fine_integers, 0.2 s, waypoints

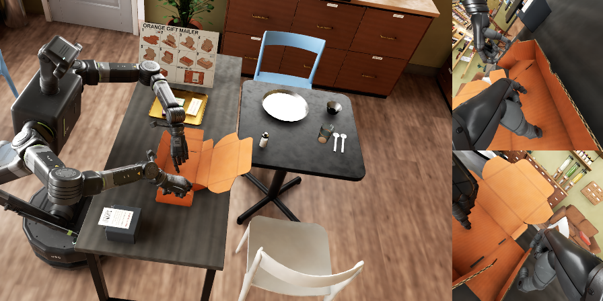R 606 -189 68, 10 3 -99, 96 28 10, 30, tips 16 16 107, 16 78 108, 6 43 74, -10 41 66, -21 39 60. L 570 16 19, 18 3 -98, -17 99 0, 58, tips 15 3 125, 15 -96 126, 6 -44 74, -10 -40 66, -22 -39 59. Base. Camera 738 -1106 1385, 2 67 -74, 99 11 13
60582,-18867,6842,18505,24610,1335,3019,1582,1552,10692,1597,7810,10751,610,4332,7388,-977,4059,6608,-2094,3867,5980,57014,1586,1884,-2555,29482,204,5811,1495,320,12465,1489,-9631,12576,623,-4352,7423,-993,-4029,6568,-2167,-3881,5907,0,0,0

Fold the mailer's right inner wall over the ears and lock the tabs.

60679,-20068,6992,19745,24407,604,4653,1382,52,12092,1497,9010,12451,608,4324,7388,-982,4064,6545,-2063,3861,5981,57082,1606,1795,-2555,29485,203,6939,1495,1220,12265,1489,-10531,12376,624,-4355,7477,-997,-4037,6568,-2151,-3879,5907,2,6,1
